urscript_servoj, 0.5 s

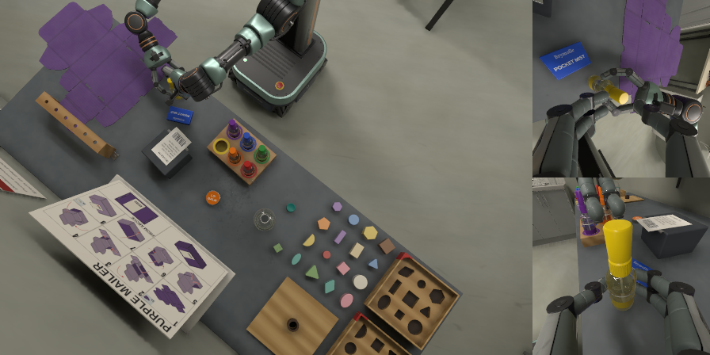R joints 28 -4 49 61 -64 -2, 622 -1 65, 31 83 -46, 94 -34 1, 30, tips 0 -24 145, 12 23 146, -12 24 146. L joints 42 -8 57 32 -95 97, 625 25 163, 0 -62 -79, -3 -79 61, 34, tips 0 26 145, 12 -25 146, -12 -26 147. Torso joints 843. Base. Camera 838 569 1303, -13 -10 -99, -62 78 0
servoj([0.4880, -0.0757, 0.8581, 1.0730, -1.1126, -0.0374]) # right
rq_move(194) # right
set_thumb([0.000, -0.024, 0.145]) # right
set_index([0.012, 0.023, 0.146]) # right
set_middle([-0.012, 0.024, 0.146]) # right
servoj([0.7374, -0.1326, 0.9928, 0.5637, -1.6512, 1.6951]) # left
rq_move(186) # left
set_thumb([0.000, 0.026, 0.145]) # left
set_index([0.012, -0.025, 0.146]) # left
set_middle([-0.012, -0.026, 0.147]) # left
set_torso([0.843])
set_base([0.000, 0.000, 0.0000])

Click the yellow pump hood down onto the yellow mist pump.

rq_move(223) # right
set_thumb([0.000, 0.007, 0.131]) # right
set_index([0.012, 0.001, 0.138]) # right
set_middle([-0.012, -0.001, 0.137]) # right
servoj([0.7354, -0.1362, 0.9944, 0.5549, -1.6518, 1.7321]) # left
set_index([0.012, -0.026, 0.146]) # left
set_middle([-0.012, -0.025, 0.147]) # left
set_base([0.000, 0.000, 0.0002])
